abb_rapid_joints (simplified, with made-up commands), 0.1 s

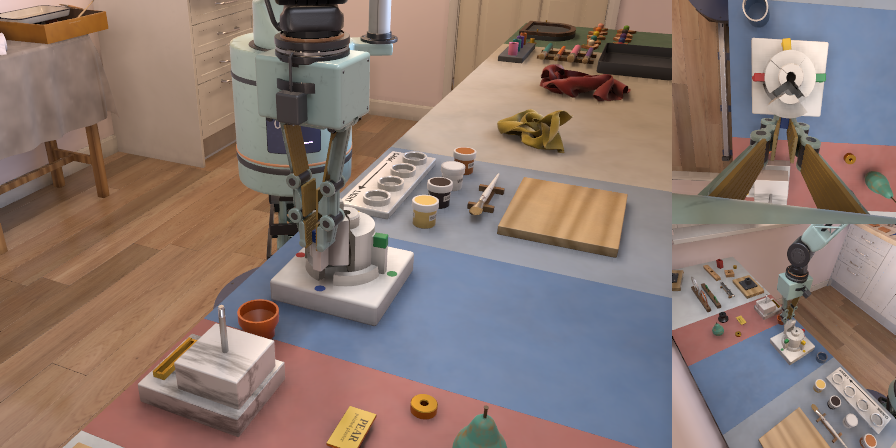R joints -2 43 106 1 31 34, 789 33 134, 0 1 -100, 54 84 1, 13. Torso joints 153. Base. Camera 1586 12 558, -89 5 -46, 6 100 0
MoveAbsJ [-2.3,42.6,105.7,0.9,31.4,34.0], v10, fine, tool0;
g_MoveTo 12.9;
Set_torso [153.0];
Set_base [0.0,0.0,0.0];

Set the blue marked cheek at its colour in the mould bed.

MoveAbsJ [-2.7,42.7,106.5,1.1,31.0,34.3], v80, fine, tool0;
g_MoveTo 0.0;
Set_base [0.1,0.0,0.0];
